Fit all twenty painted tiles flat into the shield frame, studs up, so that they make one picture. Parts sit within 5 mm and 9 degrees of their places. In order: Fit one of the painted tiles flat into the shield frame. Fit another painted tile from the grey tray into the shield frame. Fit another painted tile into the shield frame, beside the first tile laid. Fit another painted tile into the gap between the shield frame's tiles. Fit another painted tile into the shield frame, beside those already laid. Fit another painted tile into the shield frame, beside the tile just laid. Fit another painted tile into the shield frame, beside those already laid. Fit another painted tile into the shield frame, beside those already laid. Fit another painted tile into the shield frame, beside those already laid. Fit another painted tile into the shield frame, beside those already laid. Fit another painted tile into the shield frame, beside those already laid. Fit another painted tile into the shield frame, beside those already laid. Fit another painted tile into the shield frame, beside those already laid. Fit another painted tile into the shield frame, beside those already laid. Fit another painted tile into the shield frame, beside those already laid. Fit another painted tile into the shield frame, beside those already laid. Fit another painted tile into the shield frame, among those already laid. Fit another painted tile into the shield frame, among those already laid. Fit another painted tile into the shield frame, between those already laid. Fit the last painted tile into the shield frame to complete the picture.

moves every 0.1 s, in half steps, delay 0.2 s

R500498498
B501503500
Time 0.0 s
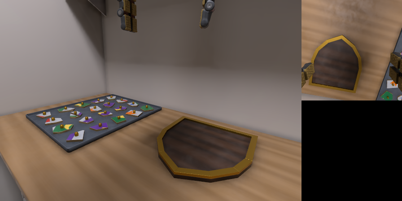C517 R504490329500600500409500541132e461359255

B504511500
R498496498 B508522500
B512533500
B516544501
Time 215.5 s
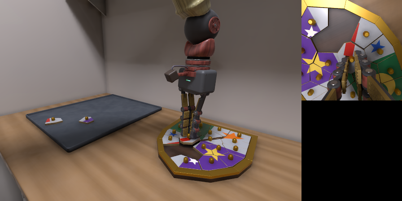C517 R529555353499600500453500588011e465410317

R496504497
R496504499
R498504500
hold
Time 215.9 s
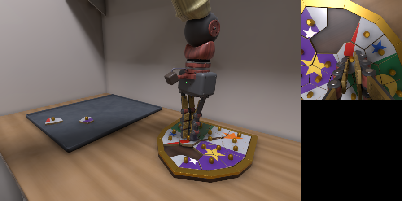C517 R529556353499600500453500588011e465411317

hold
R496498499500500498500
hold
hold
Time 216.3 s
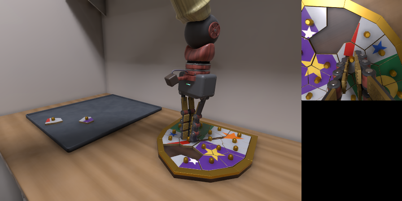C517 R529557353499600500453500588011e465411317

hold
R498498500500500500513
hold
hold
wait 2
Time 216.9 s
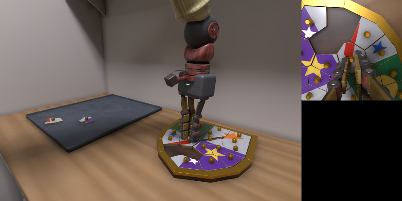C517 R529557353500600500453500588011e465411317

hold
hold
hold
hold
hold
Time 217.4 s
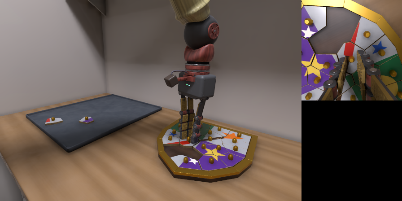C517 R529557353500600500453500588024e465411317

R496492497
R496484497
R490470500500498500500
R476454506500494500500
R448448514500488500500
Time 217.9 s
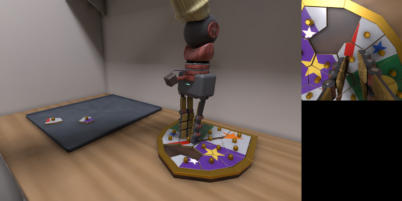C517 R529556353500600500453500588024e464409317

R416456524500478500500
R388472531500472500500
R377486535500468500500
R375494537500468502500
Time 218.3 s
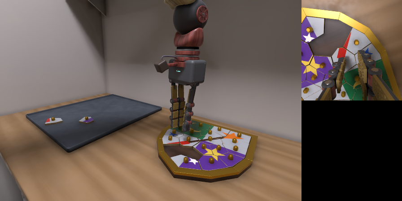C517 R517547356500600500444500583024e454398319

R375498537500466502500
R375498537500466502500
R373496536500466502500
R373496536500468502500
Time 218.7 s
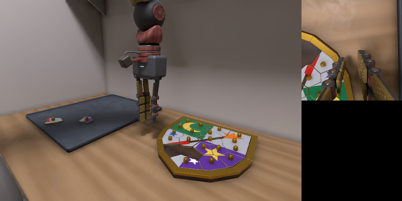C517 R492547364501600500426501568024e441392324

R373496536502468502500
R373498536502466502500
R375498537502466502500
R375498537500466502500
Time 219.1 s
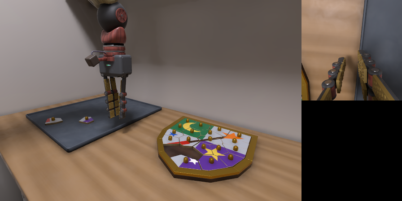C517 R466546372501600500413501549024e428387329

R375498537500468502500
R375498537502468502500
R375498537502466502500
R377500535502466502500
